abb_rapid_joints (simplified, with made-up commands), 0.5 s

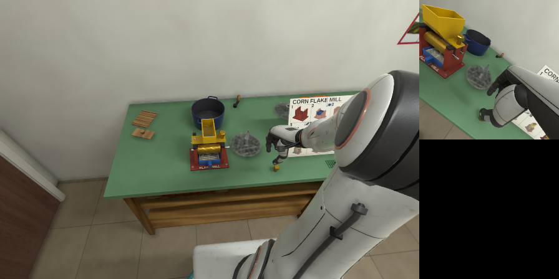R joints 34 6 132 56 33 -104, 504 -161 102, 0 5 -100, 99 13 1, 25, tips 22 34 176, 22 99 178, 9 62 105, -14 57 94, -31 56 84. Torso joints 502. Base. Head -5 48. Camera 19 148 767, 67 -6 -74, -9 -100 0
MoveAbsJ [34.1,6.0,132.2,55.8,33.4,-103.7], v10, fine, tool0;
g_MoveTo 25.5;
Set_thumb [21.6,33.9,176.3];
Set_index [21.6,99.3,177.9];
Set_middle [9.3,62.0,104.9];
Set_ring [-14.3,56.7,93.5];
Set_little [-30.7,55.7,84.4];
Set_torso [501.7];
Set_base [0.0,0.0,0.0];
Set_head [-5.0,48.0];

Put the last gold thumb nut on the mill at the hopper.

MoveAbsJ [39.4,10.4,130.7,56.6,37.2,-118.4], v100, fine, tool0;
Set_thumb [21.7,33.9,176.3];
Set_index [21.5,99.5,177.9];
Set_middle [8.9,61.5,104.2];
Set_ring [-14.5,57.3,93.1];
Set_little [-30.4,55.7,84.5];
Set_base [-0.1,0.1,0.0];
